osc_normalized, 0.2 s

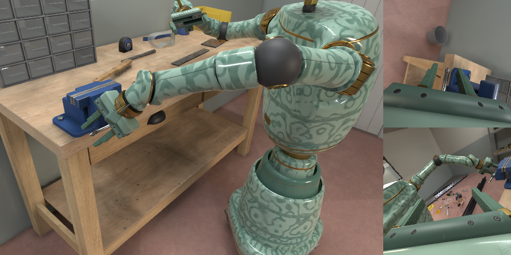R 446 -154 1111, -8 99 -7, 96 6 -26, 110. L 743 237 924, 71 -12 -69, 54 -53 65, 44. Camera 593 879 1359, -14 -83 -54, -99 12 7

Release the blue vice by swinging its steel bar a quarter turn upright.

[0.000, 0.000, 0.000, 0.000, 0.000, 0.000, -1.00, 0.014, -0.001, -0.017, 0.000, 0.000, 0.000, 0.20]
